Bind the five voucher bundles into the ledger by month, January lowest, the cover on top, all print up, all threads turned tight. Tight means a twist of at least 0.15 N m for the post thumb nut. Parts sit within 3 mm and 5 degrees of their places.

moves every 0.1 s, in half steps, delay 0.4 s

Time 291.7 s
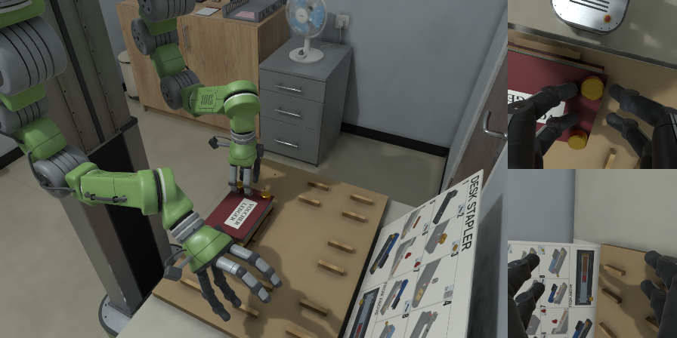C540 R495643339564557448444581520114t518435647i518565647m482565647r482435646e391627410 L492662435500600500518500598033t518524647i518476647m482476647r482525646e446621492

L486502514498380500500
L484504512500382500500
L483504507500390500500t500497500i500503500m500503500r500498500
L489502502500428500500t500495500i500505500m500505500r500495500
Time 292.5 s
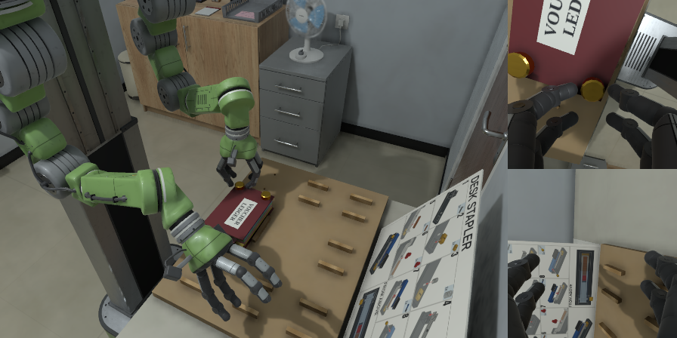C540 R495643339564557448444581520114t518435647i518565647m482565647r482435646e391627410 L488663440501600500401501512030t518523647i518477647m482477647r482524646e442625497

Lt500494498i500508497m500507498r500493498
Lt500490497i500513495m500511496r500490496
L500500500500508500500t500490497m500510496
L506500499500550500500t500489496i500514495m500508497r500493497
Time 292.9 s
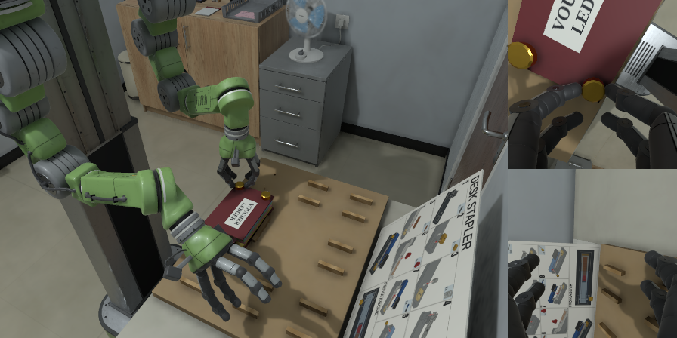C540 R495643339564557448444581520114t518435647i518565647m482565647r482435646e391627410 L488662440501600500400501506024t518520647i518481647m482482646r482518646e442626497

L513498496500594500500
L515498492500618500500t500490497m500502500
L514498488500624500500m500501500
L511498486500626500500
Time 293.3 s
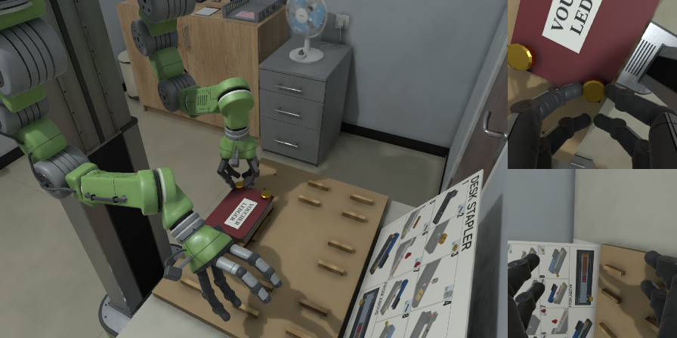C540 R495643339564557448444581520114t518435647i518565647m482565647r482435646e391627410 L488663440500600500401500511021t518519646i518482646m482492643r482509643e442626497

L507498483500626500500
L503498482500624500500
L499498482500624500500
L495498481500626500500
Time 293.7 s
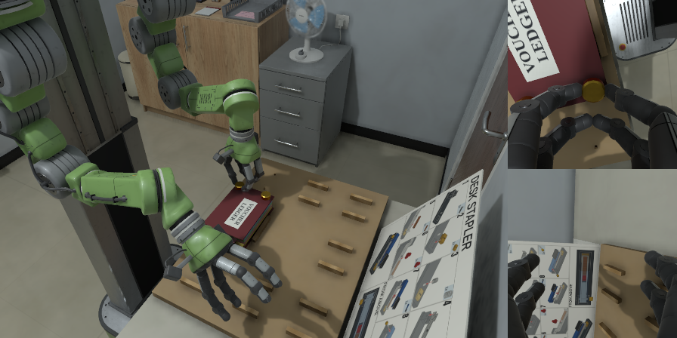C540 R495643339564557448444581520114t518435647i518565647m482565647r482435646e391627410 L491663438500600500441500581021t519519647i518482646m482494643r482508642e444623495

L491498482498626500500
L488498486498626500500
L486498489500622500500
L485498491500608498500
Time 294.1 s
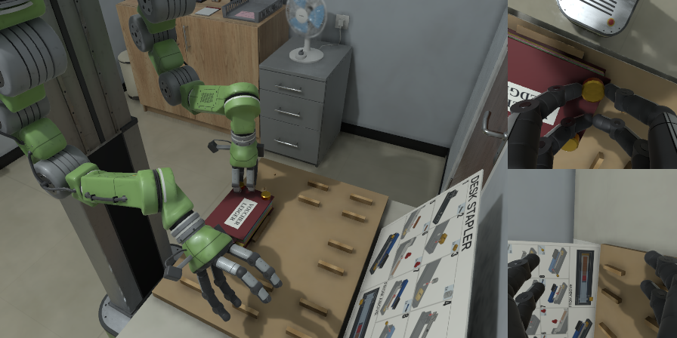C540 R495643339564557448444581520114t518435647i518565647m482565647r482435646e391627410 L492663434500600501524499597021t519519647i518482646m482494643r482508642e445619493

L485498495500594500500e497494504
L486498498500586500500e497502504
L488498500500580500500e497502506
L492498501500552500500
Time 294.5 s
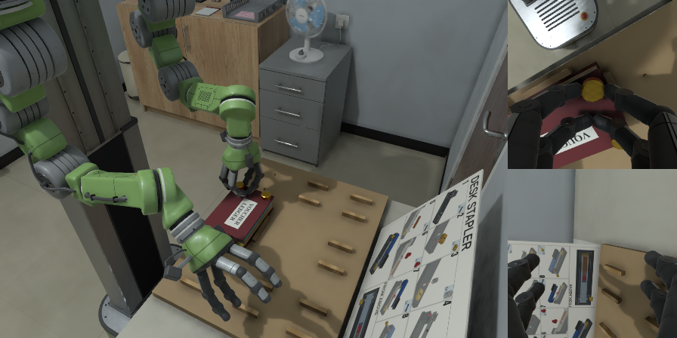C540 R495643339564557448444581520114t518435647i518565647m482565647r482435646e391627410 L489663431500600500590500544021t519519647i518482647m482494643r482508642e445615493

hold
hold
hold
Lt500487495i500520492m500506497r500493497
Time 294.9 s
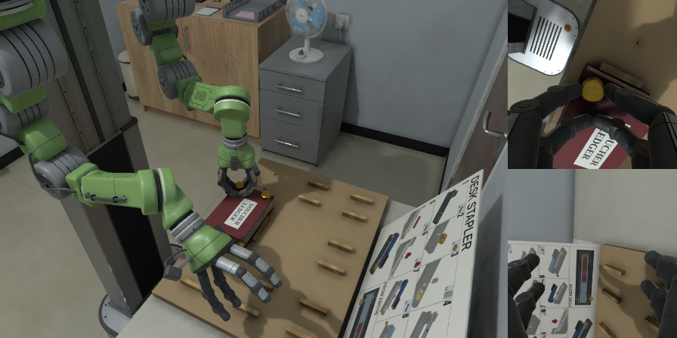C540 R495643339564557448444581520114t518435647i518565647m482565647r482435646e391628410 L487663431500600500599500487021t519518647i518482647m482494643r482508642e445614494

Lt500486495i500521492m500507497r500492497
L498498502500510500500t500486494i500521491
L496498501500526500500e500502502
Re498496502 L494498501500538500500
L491498503500542500500e497500504
L493498503500534500500e497498504
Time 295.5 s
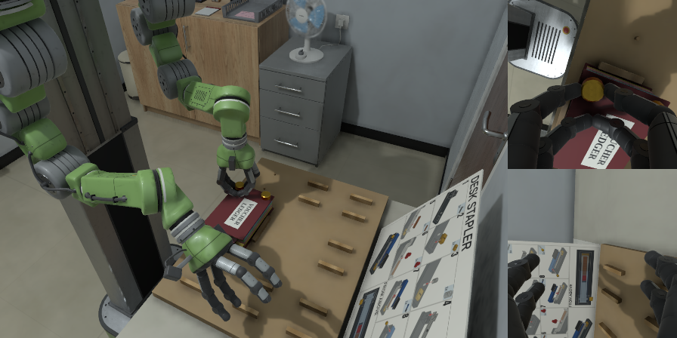C540 R495643339564557448444581520114t518435647i518565647m482565647r482435646e391628410 L487663431500600500599500484020t519518647i518482647m482494642r482507642e445614494

hold
hold
hold
hold
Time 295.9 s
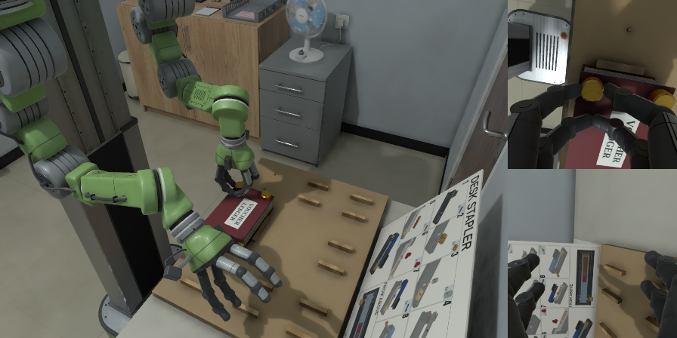C540 R495643339564557448444581520114t518435647i518565647m482565647r482435646e391627410 L486663431500600500593500462020t519518646i518482647m482494642r482506642e444614495

hold
hold
L500496502
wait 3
L498498502500518498500t499484494i501525489m500510495r500490495
Re500498500 L495498503500534498500t499483493i501526488m500511494r500489494e500506502
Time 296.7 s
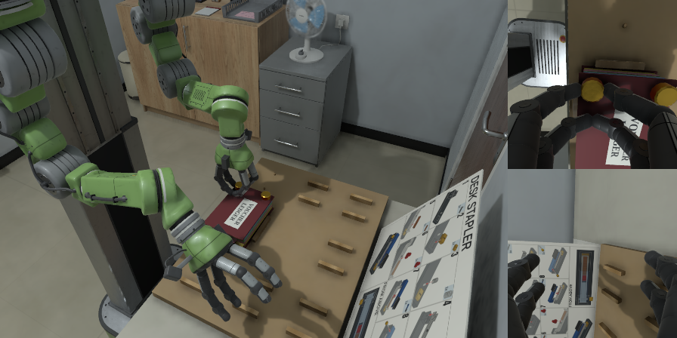C540 R495643339564557448444581520114t518435647i518565647m482565647r482435646e391627410 L486663431500600500590500456020t519518646i518482647m482494642r482506642e444614495

L493496505500542500500i501526488
L495496503500540500500i501526488
L497496504500526500500i501526488
L498498502i501526488
Li501526488
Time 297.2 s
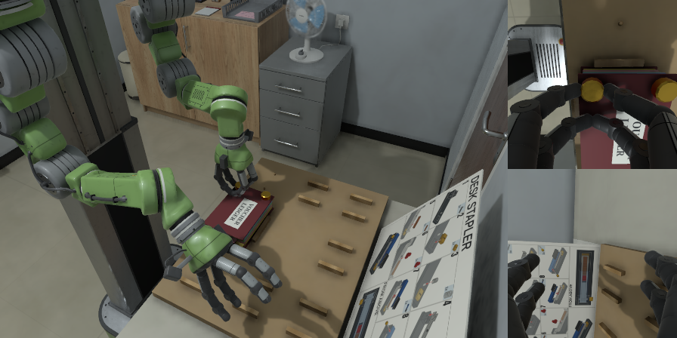C540 R495643339564557448444581520114t518435647i518565647m482565647r482435646e391627410 L485663432501600500584499446020t519517646i518482647m482495642r482506642e444614495

Li501526488
L498496502500504500500t500484493i501526488
L497496504500518500500i501526488
Re500498500 L495498503500532498500i501526488e500506502
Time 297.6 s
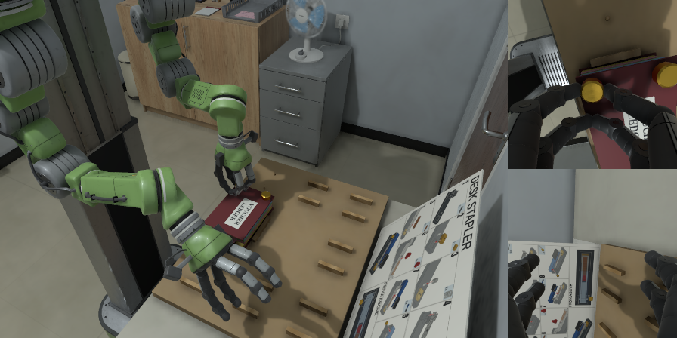C540 R495643339564557448444581520114t518435647i518565647m482565647r482435646e391627410 L485663432500600500573500431020t518517646i518482647m482495642r482506642e443614496

L495498505500540498500i501526488
L495496505500540500500i501526488
L497496504500528500500i502526488
Li502526488
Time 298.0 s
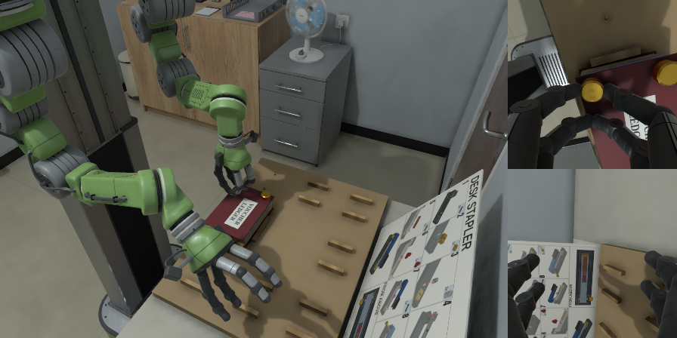C540 R495644339564557448444581520114t518435647i518565647m482565647r482435646e391627410 L484663432500600500569500428020t519517646i518482647m482495642r482506642e443614496

Li502526488
Li502526488
L498496502500504500500t499481492i502530485m500514493r500486493
L497496504500518500500t499479491i502533483m500517491r500483491
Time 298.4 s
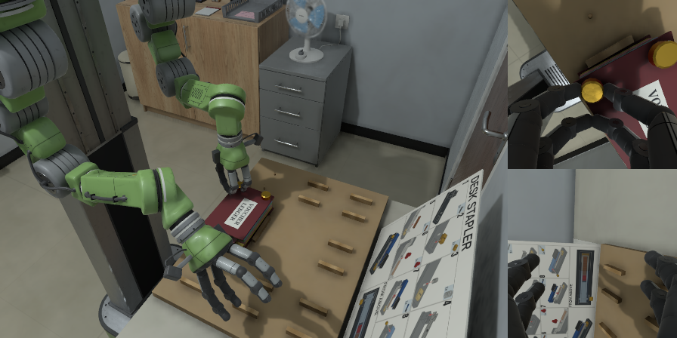C540 R495643339564557448444581520114t518435647i518565647m482565647r482435646e391627410 L484663433500600500550500413020t519517646i518482647m482495642r482506642e443614497

L497498506500532498500t499479490i502533482m500517490r500483490
L497498506500540498500i502533482
L497496506500540498500i502532483
L497496504500526500500i502532483
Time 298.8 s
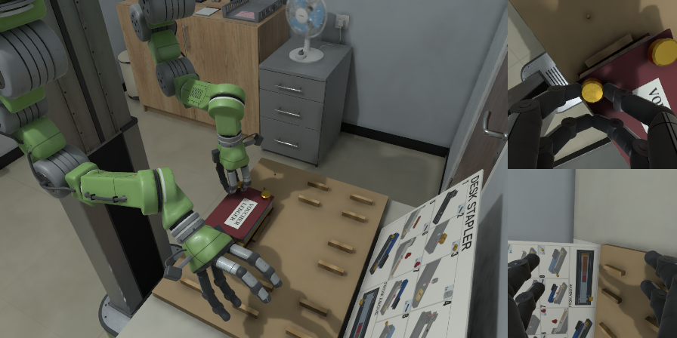C540 R495643339564557448444581520114t518435647i518565647m482565647r482435646e391627410 L484663433500600500547500412019t519517646i518482647m482495642r482506642e443614497

L498496502500512500500i502532483
Li502532483
Li502532483
L500496500500502498500i502532483
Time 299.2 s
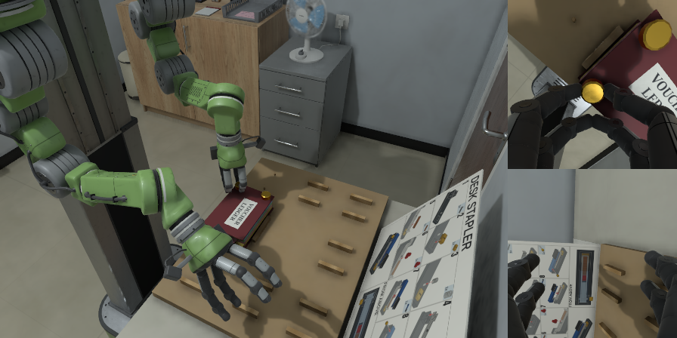C540 R495643339564557448444581520114t518435647i518565647m482565647r482435646e391627410 L483663434500600500523500403019t519517646i518483646m482495642r482506642e442613498

L500498502500516498500i502532483
L499498506500532500500i502532483
L499496506500542500500i502532483
L499496506500542500500i502532483
L499498504500528498500i502532483
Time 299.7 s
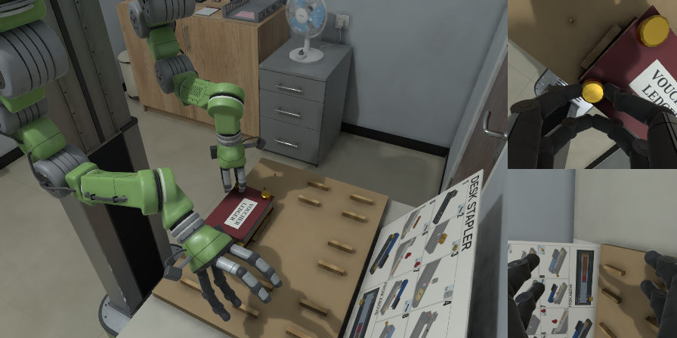C540 R495643339564557448444581520114t518435647i518565647m482565647r482435646e391627410 L483663435500600500521500402019t519517646i518483646m482495642r482506642e442612498

L500498502i502532483
Li502532483
Li502532483
L500498500500504500500i502532483
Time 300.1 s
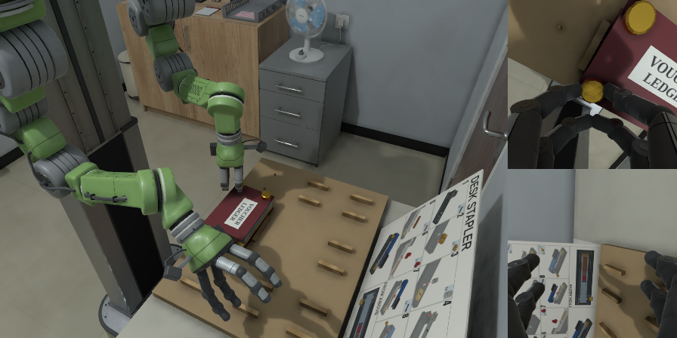C540 R495643339564557448444581520114t518435647i518565647m482565647r482435646e391627410 L483663436500600500496500400019t519517646i518483646m482495642r482506642e441611499

L500498502500518500500i502532483e500504502
Re500502500 L499496506500532500500i502532483e498514502
L501496506500542500500i502532483
L501498506500542500500i502532483
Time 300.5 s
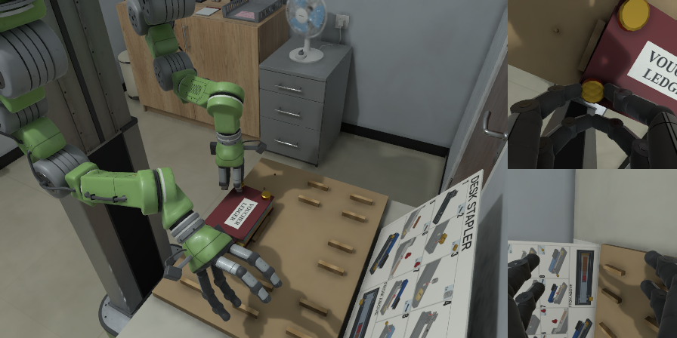C540 R495643339564557448444581520114t518435647i518565647m482565647r482435646e391627410 L483663436500600500492500400019t519517646i518482646m482495642r482506642e441611499

L499498504500528498500t499478490i502532483
L500498502i502532483
Li502532483
Li502532483
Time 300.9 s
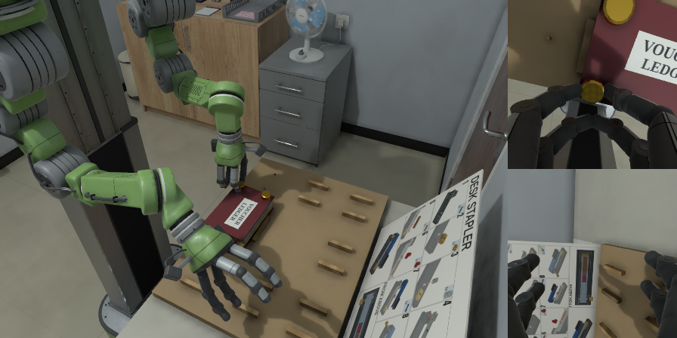C540 R495643339564557448444581520114t518435647i518565647m482565647r482435646e391627410 L483663437500600500470500405019t519517646i518482646m482495642r482506642e441612500

L500498500500504500500i502532483
L500498502500518500500i502532483
L501496504500534500500i502532483
L501498506500542500500i502532483
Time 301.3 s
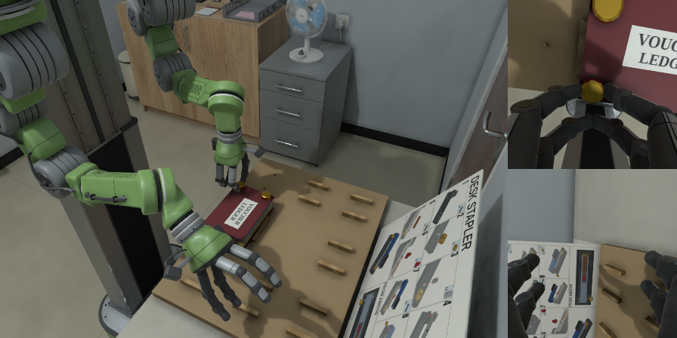C540 R495643339564557448444581520114t518435647i518565647m482565647r482435646e391627410 L483663437500600500463500407019t519517646i518482646m482495642r482506642e441612500

L503498505500540500500i502532483
L502498502500526498500i502532483
L500496502500512498500i502532483
Li502532483
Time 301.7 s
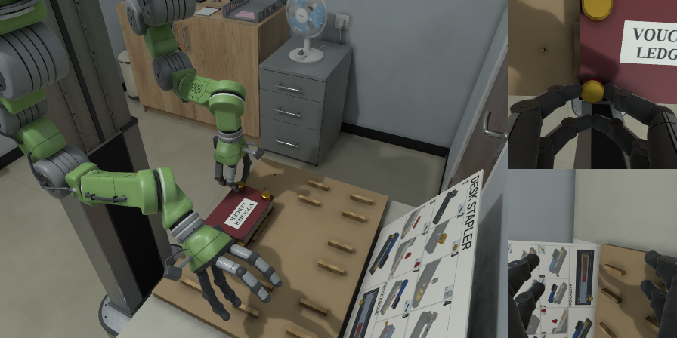C540 R495643339564557448444581520114t518435647i518565647m482565647r482435646e391627410 L484663438500600500450500414019t518517646i518482646m482495642r482506642e440611500

Li502532483
L500496500500504500500i502533483m500518490r500482490
Re500498500 L502496502500518500500t500478489i502534482m500518489e500508500
Re500496500 L503498505500532500500i502534482e500516500
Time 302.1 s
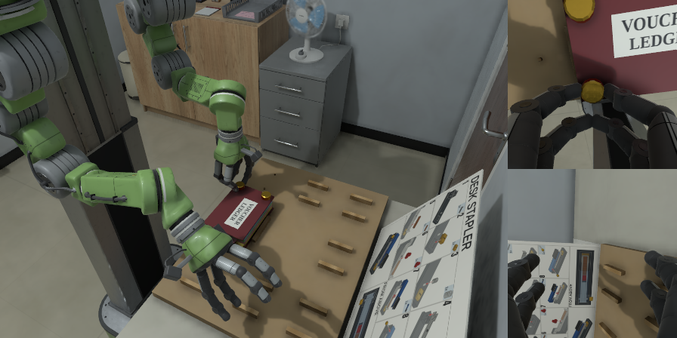C540 R495643339564557448444581520114t518435647i518565647m482565647r482435646e391627410 L484663438500600500437500422019t519517646i518483646m482495642r482506642e440610501

Re500496500 L503498505498542498500t499477489i502534482e500518500
Re500496500 L504498503500542498500i502533482e500516500
L502498502500528498500i502533482
Li502534482
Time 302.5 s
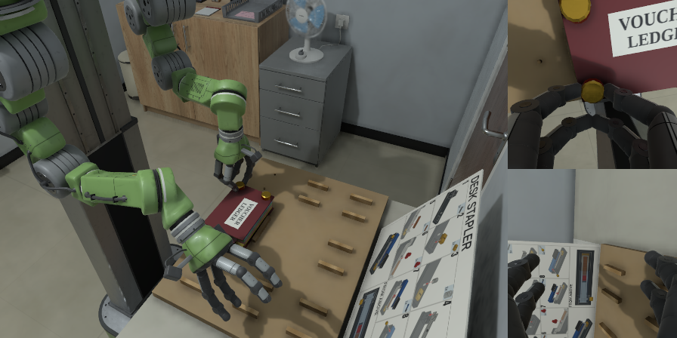C540 R495644339564557448444581520114t518435647i518565647m482565647r482435646e391627410 L484663439500600500432500427019t519517646i518483646m482495642r482506642e440610500

L500496500i503534482
Li503534482
L500496500500504500500i503534482
L502496502500518500500i503533482
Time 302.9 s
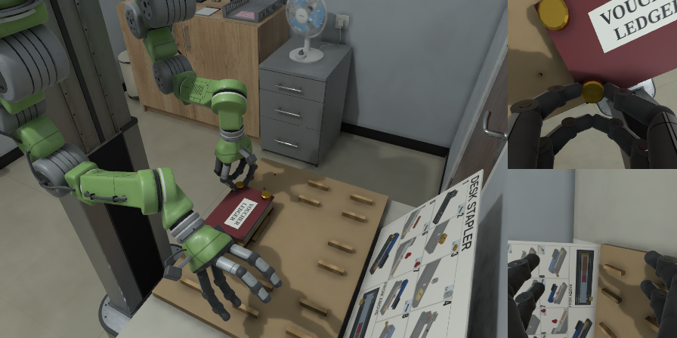C540 R495643339564557448444581520114t518435647i518565647m482565647r482435646e391626410 L485663439500600500417500444019t519517646i518483646m482495642r482506642e440613500

L504496503500534500500i503534482
L506498503500542500500i503533482
L504498503498540500500i503534482
L501496504498526500500i503533482
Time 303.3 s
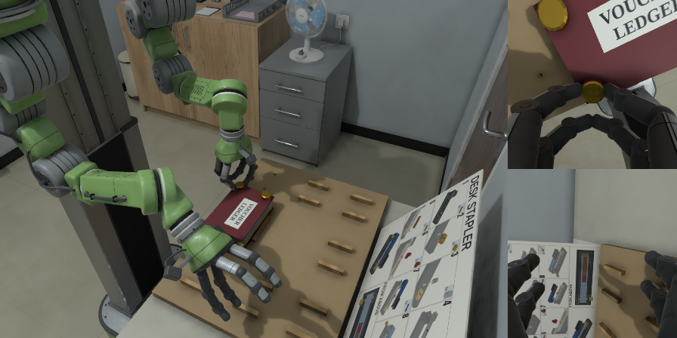C540 R495643339564557448444581520114t518435647i518565647m482565647r482435646e391626410 L485663439500600500416500445019t519517646i518483646m482495642r482506642e440613500

Li503533482
Li503531483m500518490
Lt500478489i503531483m500517490
Lt500483493i502524489m500513493r500486493
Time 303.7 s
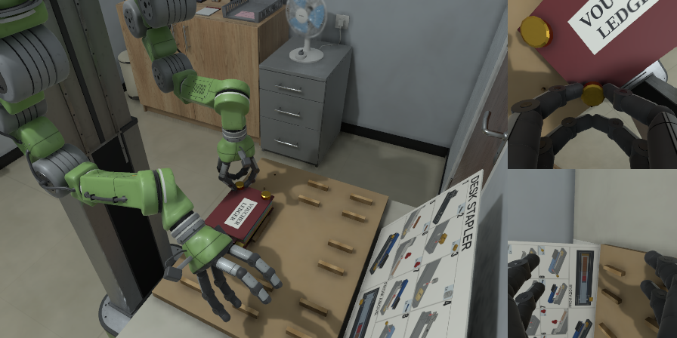C540 R495644339564557448444581520114t518435647i518565647m482565647r482435646e391626410 L486663439500600500405500469017t518517646i518484646m482495642r482506642e440612500

Lt500494498i501509497m500505498r500495498
Lt500501500i500499500m500499500r500501500
Lm500499500r500501500
Lt500501500i500499500m500499500r500502500
Lt500501500i500498500m500498500r500502500
Lt499504499i500495500m500492501r500508501
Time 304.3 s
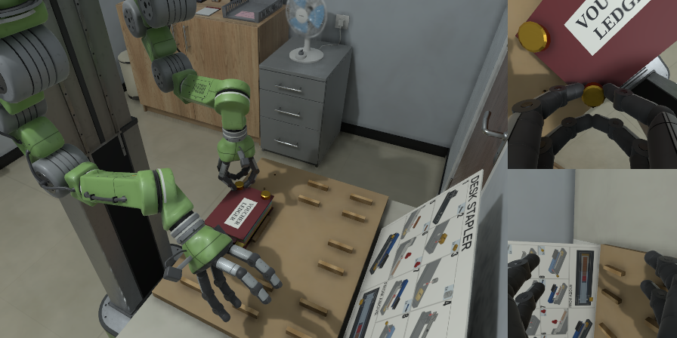C540 R495644339564557448444581520114t518435647i518565647m482565647r482435646e391626410 L487663439500600500404500471018t519518647i518484646m482495642r482506642e440612500

Lt499506499i500493500m500487503r500512503
Li500495500m500487503r500512503
Lt500501500m500490503r500509503
Lm500494502r500506502
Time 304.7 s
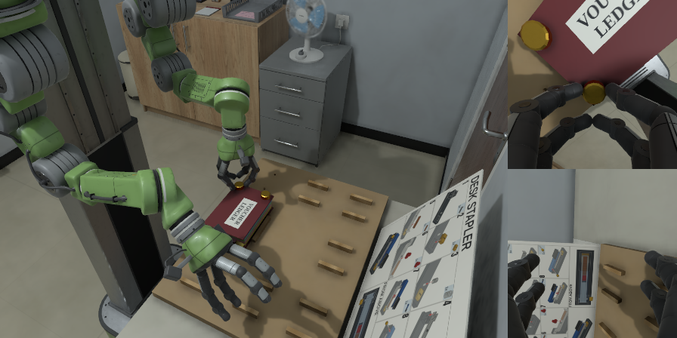C540 R495643339564557448444581520114t518435647i518565647m482565647r482435646e391626410 L486662439500600500404500471024t519521647i518481647m482493642r482508642e440611500

Lt500498500m500496501
hold
hold
Lr500501500
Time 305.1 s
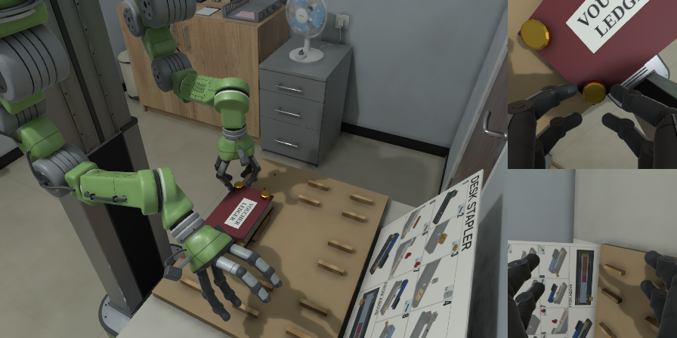C540 R495643339564557448444581520114t518435647i518565647m482565647r482435646e391626410 L486662440500600500404500471035t518526646i518476647m482480645r482520645e440611500

hold
L498500502
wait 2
L500500500
hold
Le502506498
L497498504
L495498503500494500500
L492496501500464500500
